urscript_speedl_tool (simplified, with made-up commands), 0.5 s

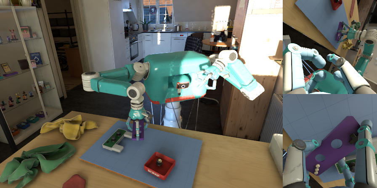R -35 540 748, 0 100 0, -100 0 1, 51, tips 0 -32 122, 82 0 120, 0 33 123, -83 0 118. L 292 360 856, -71 64 -29, -16 -54 -82, 6, tips 0 0 123, 20 0 91, 0 -20 91, -20 0 91. Camera 1408, -2 42 91, 100 4 0

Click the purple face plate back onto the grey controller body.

right: speedl(in_tool([0.021, 0.174, -0.007, 0.00, 0.00, 0.63]), a=5)
right: rq_move(182)
right: set_thumb([0.000, 0.000, 0.000])
right: set_index([0.000, 0.000, 0.000])
right: set_middle([0.000, 0.000, 0.000])
right: set_ring([0.007, 0.000, 0.004])
left: speedl(in_tool([0.000, 0.000, 0.000, 0.00, 0.00, 0.00]), a=5)
left: rq_move(242)
left: set_thumb([0.000, 0.000, 0.000])
left: set_index([0.000, 0.000, 0.000])
left: set_middle([0.000, 0.000, 0.000])
left: set_ring([0.000, 0.000, 0.000])
